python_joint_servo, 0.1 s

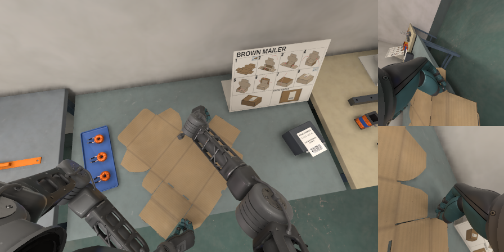R joints 45 -13 -85 39 6 -50 32, 556 110 812, 22 -41 -88, 77 63 -11, 0, tips 14 39 124, 21 48 125, 4 49 125, -12 51 122. L joints 12 27 -110 112 -37 -80 44, 103 3 812, 35 31 -88, -51 86 10, 0, tips 15 -41 124, 21 -51 125, 4 -50 125, -12 -51 122. Torso joints 500. Base. Head 26 69. Camera 210 24 1638, 33 16 -93, 44 -90 0
right.servo_j([0.786, -0.232, -1.478, 0.685, 0.102, -0.880, 0.566])
right.gripper.move(0.000)
right.move_thumb(0.014, 0.039, 0.124)
right.move_index(0.021, 0.048, 0.125)
right.move_middle(0.004, 0.049, 0.125)
right.move_ring(-0.012, 0.051, 0.122)
left.servo_j([0.216, 0.465, -1.918, 1.954, -0.652, -1.398, 0.760])
left.gripper.move(0.000)
left.move_thumb(0.015, -0.041, 0.124)
left.move_index(0.021, -0.051, 0.125)
left.move_middle(0.004, -0.050, 0.125)
left.move_ring(-0.012, -0.051, 0.122)
torso.move(0.500)
base.move(0.000, 0.000, 0.000)
head.move(0.452, 1.199)

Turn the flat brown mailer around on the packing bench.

right.servo_j([0.772, -0.278, -1.484, 0.574, 0.087, -0.808, 0.579])
right.move_thumb(0.014, 0.042, 0.122)
right.move_index(0.022, 0.049, 0.125)
left.servo_j([0.213, 0.455, -1.918, 1.901, -0.656, -1.361, 0.790])
left.move_thumb(0.015, -0.044, 0.123)
left.move_index(0.021, -0.048, 0.125)
left.move_middle(0.004, -0.049, 0.125)
left.move_ring(-0.012, -0.052, 0.122)
